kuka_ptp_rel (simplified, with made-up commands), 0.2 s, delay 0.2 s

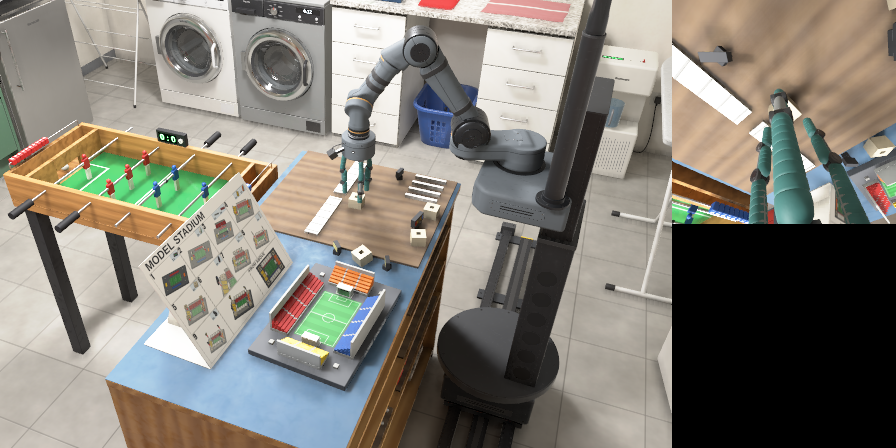R joints -22 5 27 120 -10 38 95, 508 157 59, 0 0 -100, -100 -6 0, 65. Torso joints 755. Base. Camera -78 1717 1173, 31 -74 -60, -92 -39 1

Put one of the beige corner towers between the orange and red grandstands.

PTP_REL {A1 0.00, A2 0.05, A3 0.71, A4 -0.04, A5 0.15, A6 -0.55, A7 0.14}
